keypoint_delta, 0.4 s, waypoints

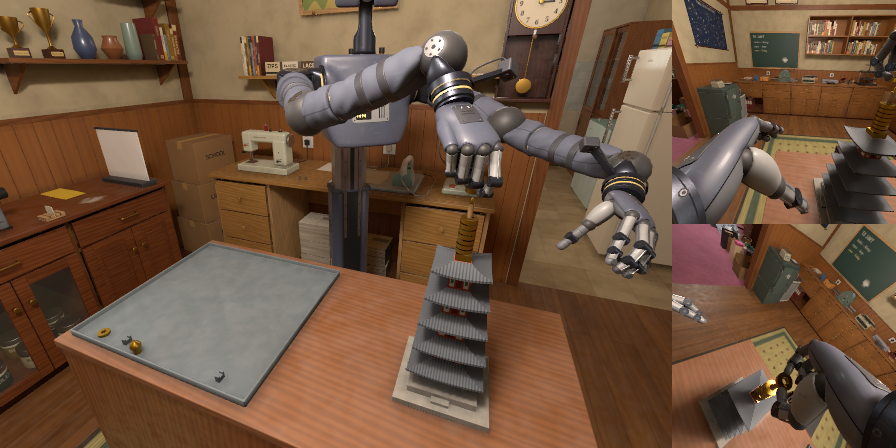R 208 179 481, 6 100 0, 13 -1 -99, 11, tips 17 28 106, 18 64 108, 7 45 63, -10 43 55, -22 42 51. L 420 287 490, -67 71 -21, -1 28 96, 96, tips 15 12 123, 21 -106 124, 4 -106 125, -13 -107 122, -28 -104 102. Base. Camera 580, -1 42 91, 100 1 0

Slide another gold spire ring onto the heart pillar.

R499504500503499488500499511t500503498i501494497m500499501r500500500l500500500 L500500500 B500500500
